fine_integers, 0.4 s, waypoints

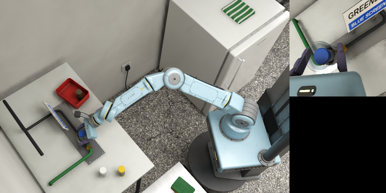R 864 -15 108, 77 10 -63, 14 -99 1, 67. Base. Camera 707 643 1583, -11 -48 -87, -99 13 5
86405,-1495,10844,-27828,-1990,-13364,6731,0,0,0

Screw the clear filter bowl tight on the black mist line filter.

87591,-585,10840,-25078,-7702,-12049,6731,2,-2,0
